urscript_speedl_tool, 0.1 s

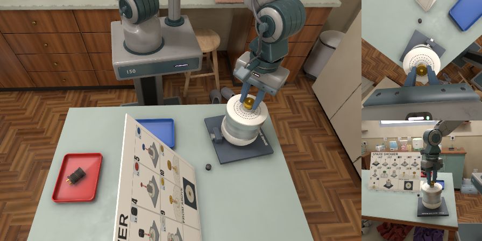R 189 457 415, 0 100 -1, -76 0 64, 27. Base. Camera 627, 1 80 61, 100 -1 0

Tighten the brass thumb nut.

speedl(in_tool([-0.009, 0.001, 0.002, 0.07, 0.01, 2.22]), a=5)
rq_move(255)
set_base([0.000, 0.000, 0.00])
